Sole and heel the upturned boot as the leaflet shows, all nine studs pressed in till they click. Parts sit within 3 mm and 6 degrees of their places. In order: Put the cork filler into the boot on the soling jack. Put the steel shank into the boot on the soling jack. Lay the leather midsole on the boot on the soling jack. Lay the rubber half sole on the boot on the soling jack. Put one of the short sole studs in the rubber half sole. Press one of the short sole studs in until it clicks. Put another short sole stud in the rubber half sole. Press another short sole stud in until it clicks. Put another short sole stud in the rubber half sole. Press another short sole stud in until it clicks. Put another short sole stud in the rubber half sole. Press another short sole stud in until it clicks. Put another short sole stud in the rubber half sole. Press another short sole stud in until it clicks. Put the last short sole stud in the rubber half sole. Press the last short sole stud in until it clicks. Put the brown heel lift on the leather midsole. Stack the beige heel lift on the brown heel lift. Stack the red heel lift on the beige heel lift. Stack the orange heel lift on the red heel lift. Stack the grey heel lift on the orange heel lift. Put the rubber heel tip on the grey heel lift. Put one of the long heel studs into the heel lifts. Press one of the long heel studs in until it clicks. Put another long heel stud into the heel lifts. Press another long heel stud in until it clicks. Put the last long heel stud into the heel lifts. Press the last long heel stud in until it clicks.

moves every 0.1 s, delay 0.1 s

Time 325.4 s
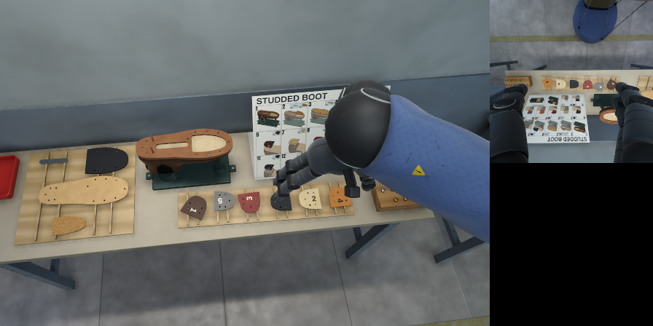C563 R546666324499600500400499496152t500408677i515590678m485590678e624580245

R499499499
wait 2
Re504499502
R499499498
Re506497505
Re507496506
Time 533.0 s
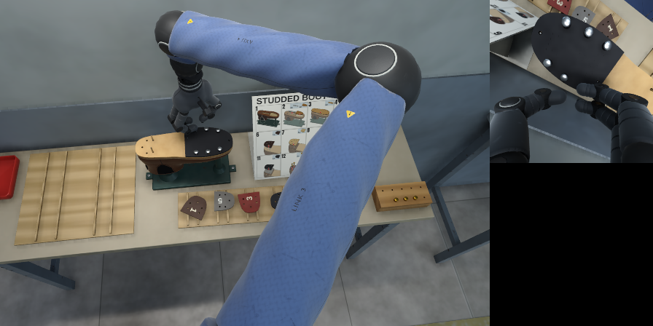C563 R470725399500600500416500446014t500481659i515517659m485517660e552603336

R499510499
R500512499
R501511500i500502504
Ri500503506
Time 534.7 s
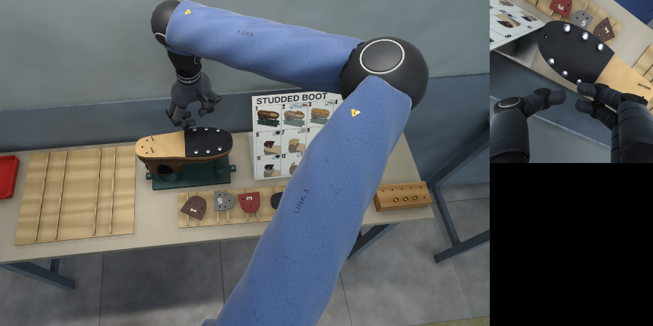C563 R470717399500600500416500446015t500481658i515518661m485517660e552599335

Rt500500501
Rt500492508i500508507m500509507
Rt500472519i500531519m500531519
Rt500448520i500550520m500550520
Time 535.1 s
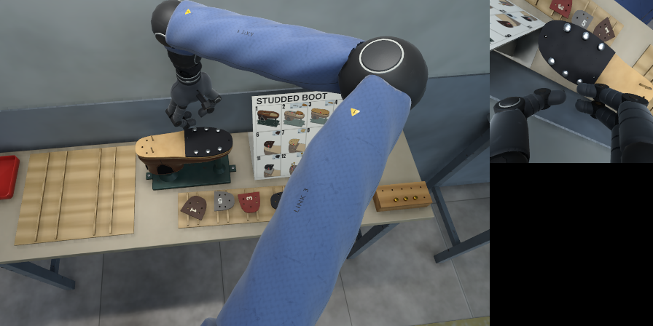C563 R470718399500600500416500446017t500479660i515519661m485519662e552599335

Rt500441511i500558511m500558511
Rt500454500
hold
Rt500489497i500513497m500512497
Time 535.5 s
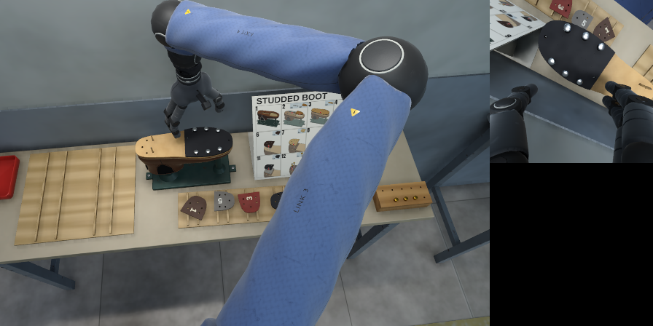C563 R470717399500600500416500446137t500419679i515578681m485578681e552599335

Rt500496499
hold
hold
R499497493500499500500t500505500i500495500m500496500
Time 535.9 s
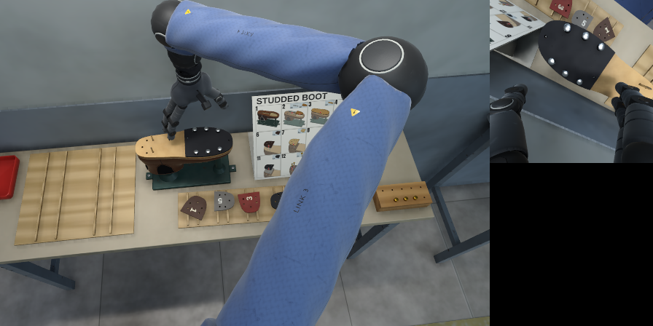C563 R470717399500600500416500446152t500408676i515590678m485590678e552599335

R498495486500498500500t500513500i500488500m500488500
R497491474501496500500i500488500
R496488463500494500500t500511500i500489500m500490500e515494489
R495486453500492500500t500507500i500489500m500490500e515489487
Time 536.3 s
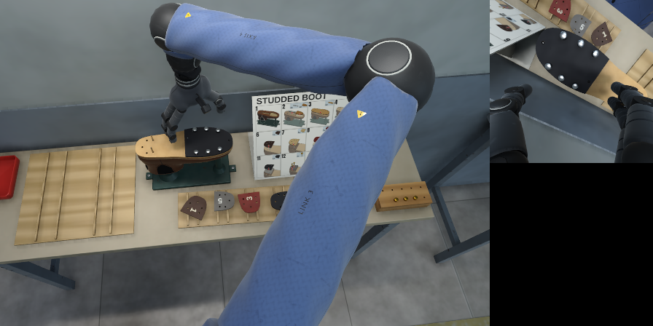C563 R470715392500600501418501443136t500420677i515578678m485578679e557597331

R494486447500491500500t500506500i500488500m500489500e512476484
R494489443499490500500t500505500i500489500m500489500e511478485
R494495442499488500500t500506500i500489500m500490500e511490488
R495509445498487500500t500507500i500488500m500489500e512504493
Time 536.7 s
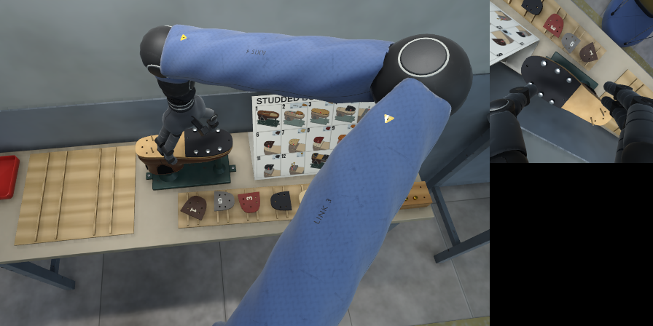C563 R468711369500600502427501432116t500427677i515565678m485566679e562589325

R495523451498486500500t500508500i500488500m500489500e510520500
R496538464499486500500t500509500i500488500m500489500e507531506
R497548478499487500500t500509500i500488500m500489500e502534510
R498554488499489500500t500509500i500488500m500489500e498534512
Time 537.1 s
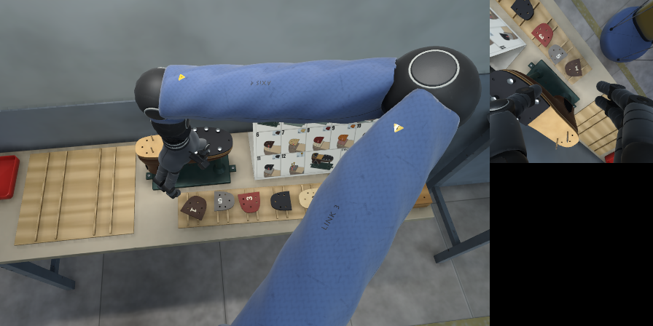C563 R467723352500600501442501419093t500437677i515551678m485554678e563599327

R499555495500490500500t500509500i500488500m500488500e496535512
R499556497500491500500t500509500i500495500m500489500e495536512
R500555497500492501500t500509500i500495500m500495500e494536510
R500550498501493501500t500511500m500496500e495532508
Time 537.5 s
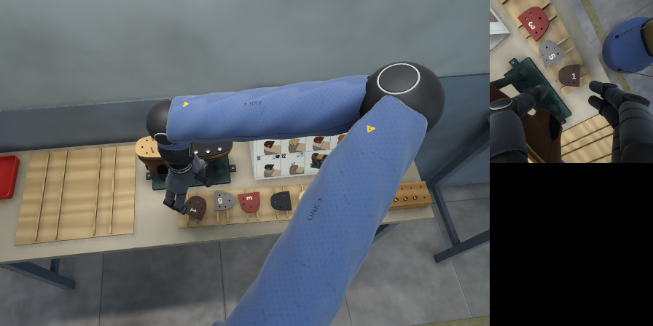C563 R467744350501600500453500412073t500446677i515540678m485542679e561609332

R500543499501495501500t500512500
R500529499501497500500t500502499i500497499m500496499
R500517499t500503500i500499500m500499500
R499507499t500502500i500499500m500498500
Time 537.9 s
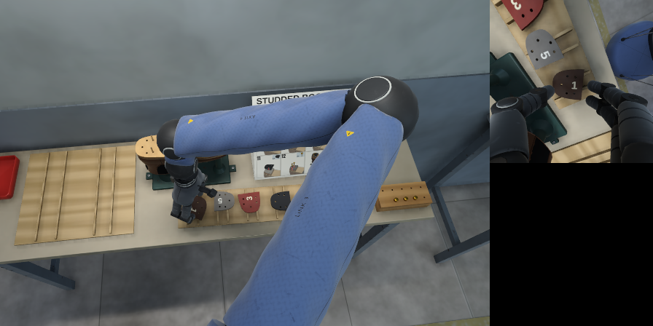C563 R467762350500600500460500408058t500458677i515538678m485538678e558620335

Rt500507499i500497499m500497499
R499498499t500501500i500499500m500499500
Rt500501500i500501500m500501500
hold
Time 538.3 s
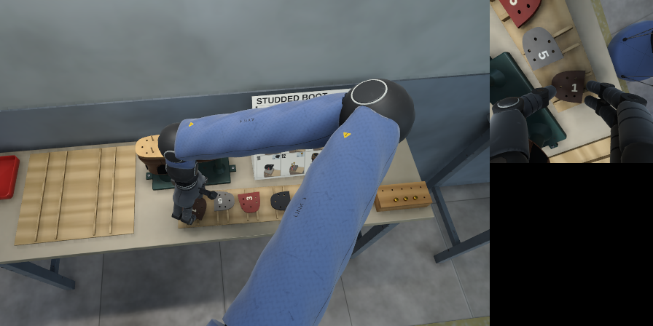C563 R467764350500600500460500408053t500461676i515536678m485536678e558622336

hold
hold
R499498500
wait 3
R499503500
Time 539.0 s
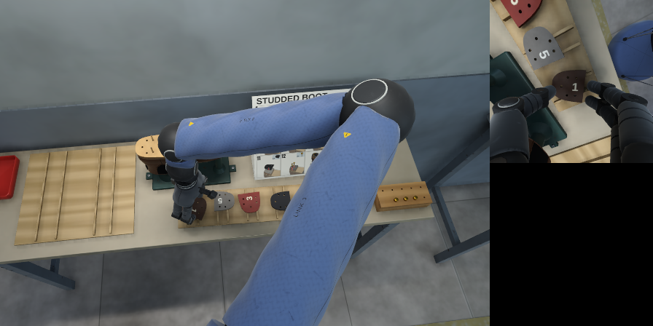C563 R467764350500600500460500408054t500461677i515537678m485537678e558622336

R499508502
R499510502
R499509501e506514498
R499506499500501501500
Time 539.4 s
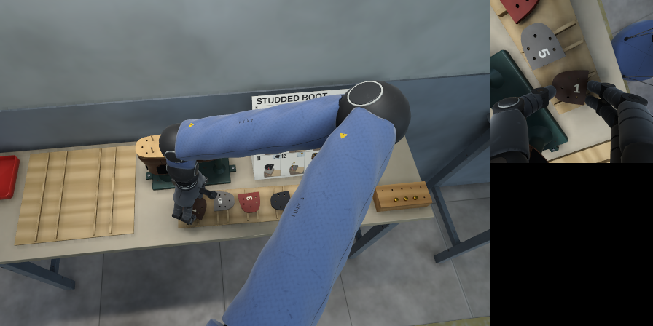C563 R466768351500600500460500408054t500461677i515537678m485537678e557624336

hold
R500499498500500500500
hold
R499500499
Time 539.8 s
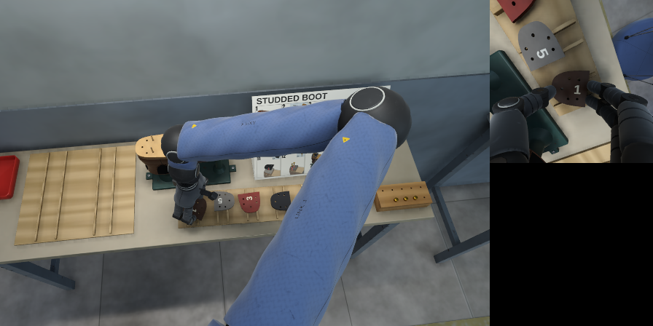C563 R467769351500600500460500408054t500461677i515537678m485537678e558627336

hold
Rt500504500i500496500
Rt500505500
Ri500495500
Rt500505500i500501500
Rt500505500
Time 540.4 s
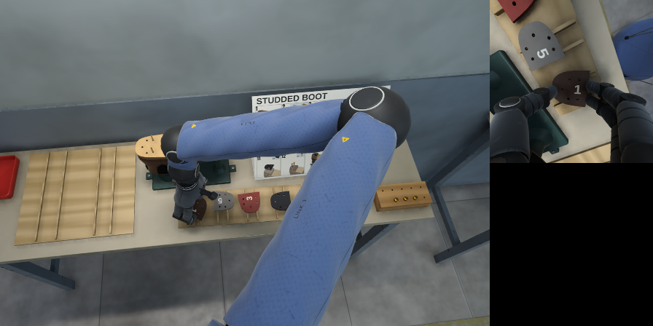C563 R467769351500600500460500408050t500464677i515535678m485538678e558627336

Rt500505500
Rt500505500
Rt500505500
R499500498t500502500i500498500m500498500
Rt500504498i500496499m500496499
Rt500506498i500493499m500493499
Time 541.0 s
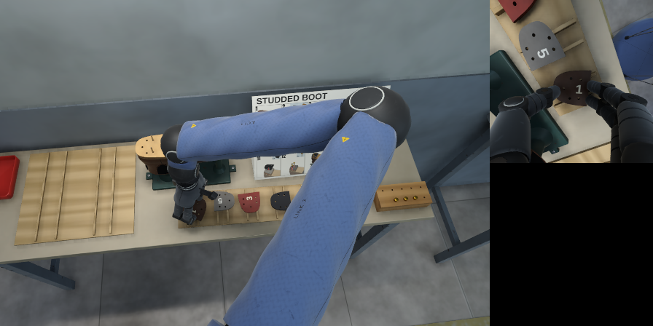C563 R467769351500600500460500408047t500469677i515537678m485538678e558627336

Rt500507498
hold
R499497499
R499492499
R499486499
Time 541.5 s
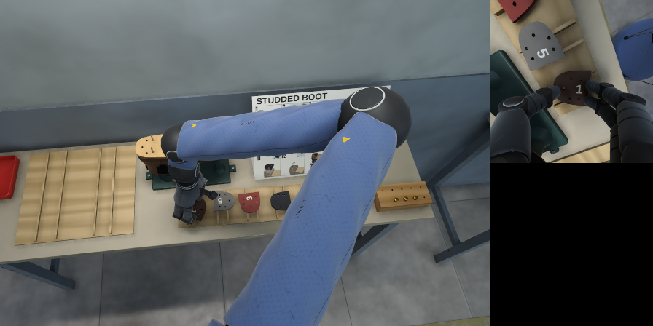C563 R467768351500600500460500408044t500469676i515535678m485535678e558627336

R499482499
R499484499
R499488499
R499494499500500499500
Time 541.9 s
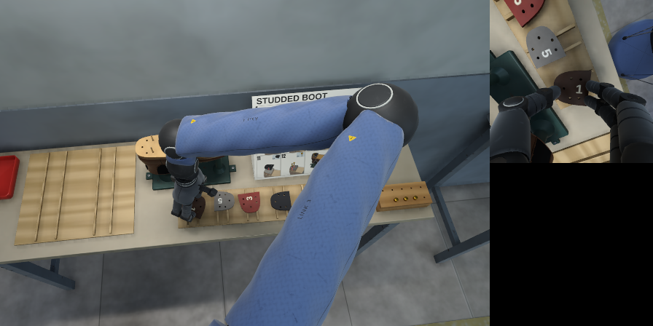C563 R466762351500600500460500408044t500469676i515535678m485535678e560623335

hold
hold
hold
R499496498500498500500
R497493498500495500500
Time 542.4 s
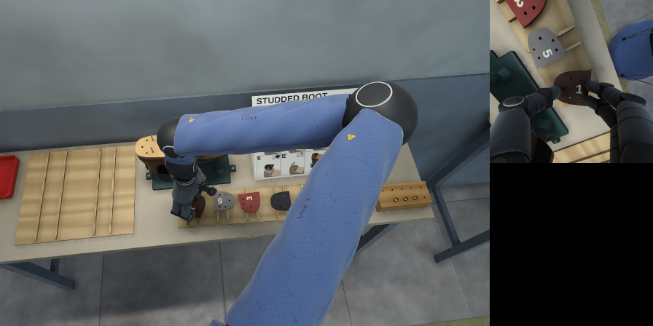C563 R466762351500600500460500408044t500469676i515535678m485535678e559623335

R494487499500492500500
R492482499500488500500
R491477498500484500500e497483500
R490474498500482500500e493481501
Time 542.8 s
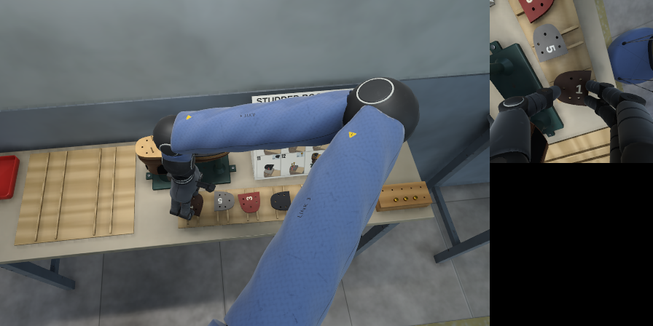C563 R465757351500600500471500404043t500469676i515535678m485535678e559620335

R489473498500481500500
R489473498500481500500
R489473498500481499500
R488473498500481499500
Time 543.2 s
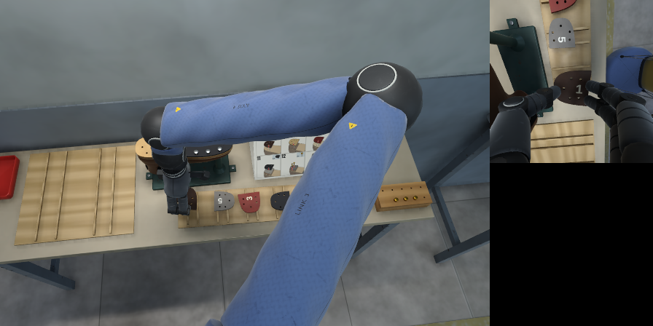C563 R461747350500600500498500400043t500469676i515535678m485535678e556611335

R488473499500480500500e494481499
R489474499499481500500e496480498
R489474500499481500500
R489475501500481500500
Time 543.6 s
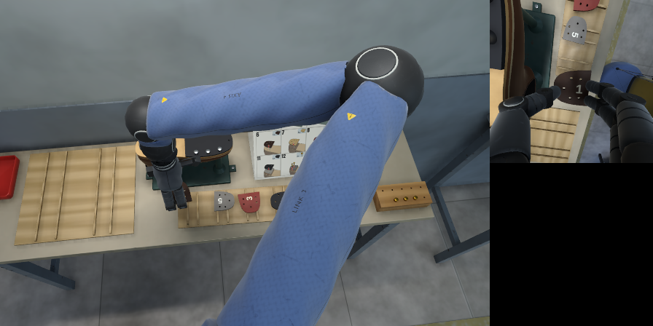C563 R456736350500600500526500403044t500469676i515535678m485535678e553603335

R489476501500481500500
R489476502500481500500
R489477503499481500500
R489479504500481500500e492484499
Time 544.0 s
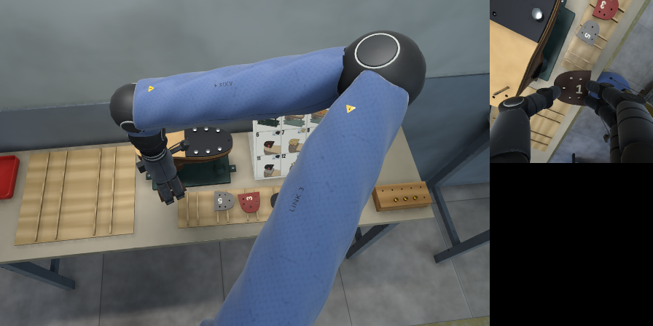C563 R452726351500600500552500415044t500469676i515535678m485535678e550596335

R489480505500481500500
R489480506500481500500
R489481508500481500500
R490483510500481500500
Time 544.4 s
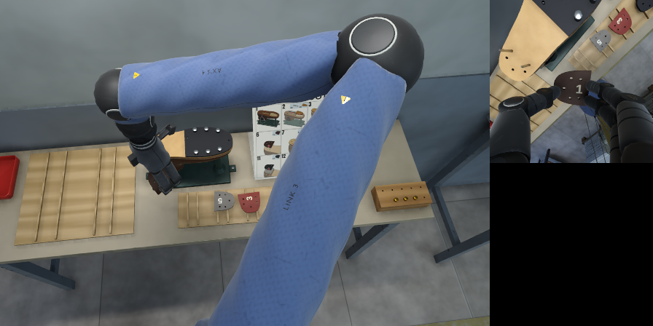C563 R448717354500600499574500432044t500469676i515535678m485535678e546589335

R489484513500481500500
R489486514500481500500
R489489517500481500500e487491503
R489491519500481500500
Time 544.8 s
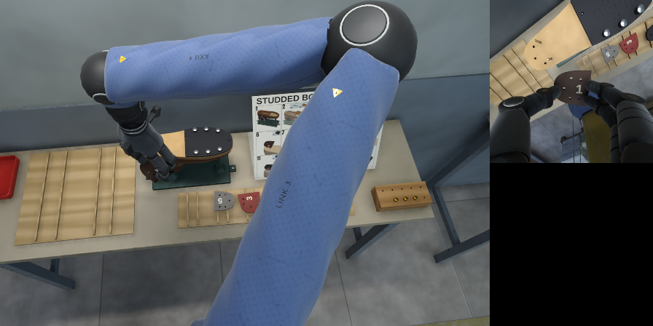C563 R443711360500600499591499459044t500469676i515535678m485535678e540583335

R490492522501481500500
R490494524501481500500
R490496524500481500500
R489498524500481500500
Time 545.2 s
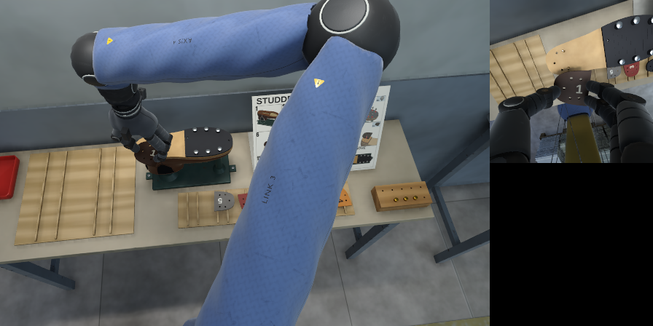C563 R440709369500600499598499483044t500469676i515535678m485535678e535581337

R490501522500482500500
R491505519501485500500
R494510511501491500500e490505505
R498511504501496500500e496507504
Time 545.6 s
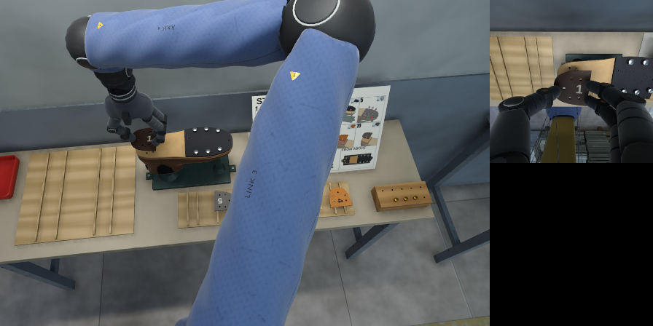C563 R436710378501600498600499509044t500469676i515535678m485535678e528581340

R499506500e501505502
R499501499
hold
hold
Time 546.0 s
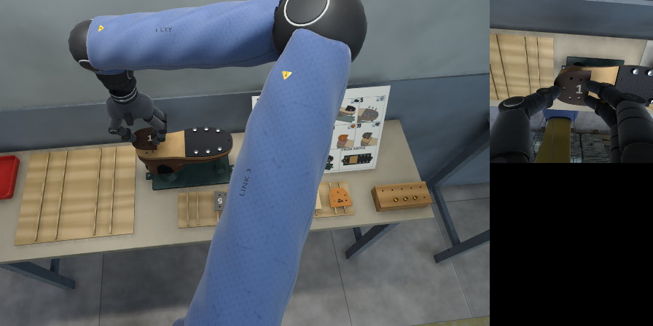C563 R435713380501600499599500512044t500469676i515535678m485535678e526582340

hold
hold
R499501498
R498503498
R498505498501500499500
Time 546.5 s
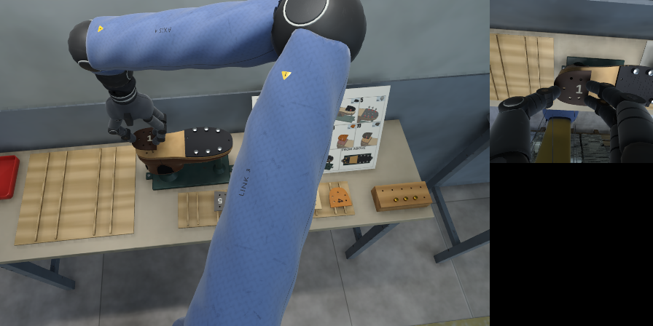C563 R435713380501600499599499512044t500469676i515535678m485535678e526583340

R499505499
R499505499
R499504499
hold
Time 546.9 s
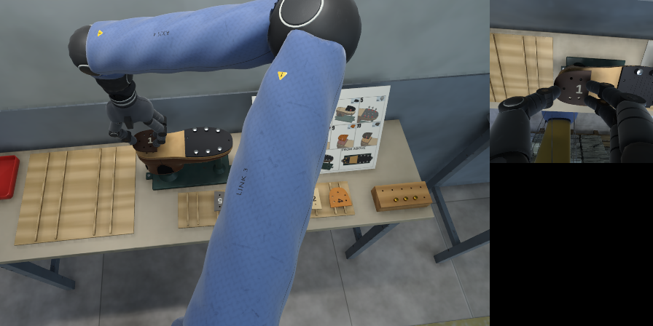C563 R435716380502600499599499512044t500469676i515535678m485535678e525584341

hold
hold
R499504499
R499509499
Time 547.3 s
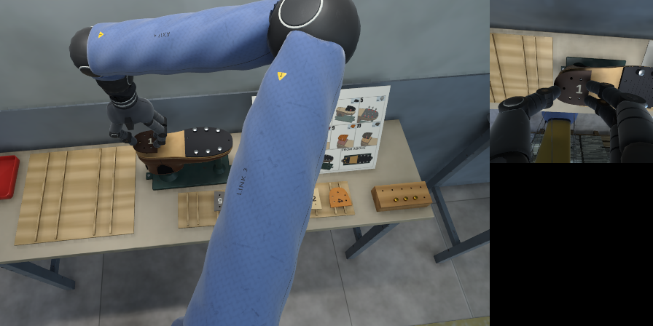C563 R435717380501600500599499512044t500469676i515535678m485535678e525584342

R499513499
R499511498
R500506498
R499501499
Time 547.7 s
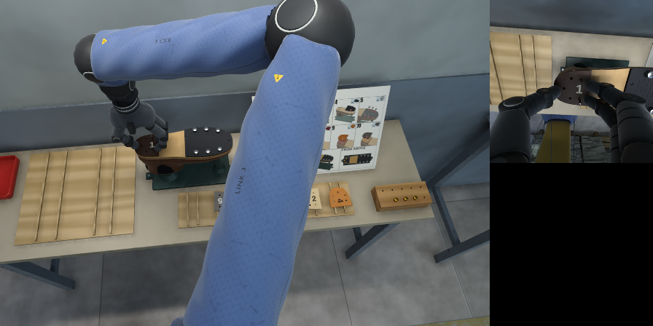C563 R435722380502600499599499512044t500469676i515535678m485535678e525588343

hold
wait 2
R499498499t500503499i500496499m500497499
Rt500497500i500499500m500500499
Rt500493500i500502500m500502500
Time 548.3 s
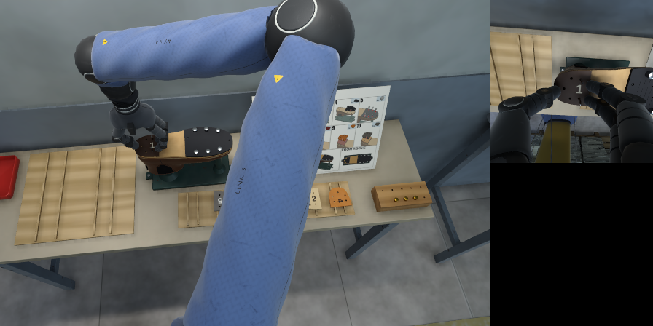C563 R435722380501600499599499512044t500469676i515535678m485535678e525588343

R499498499t500492500
hold
hold
hold
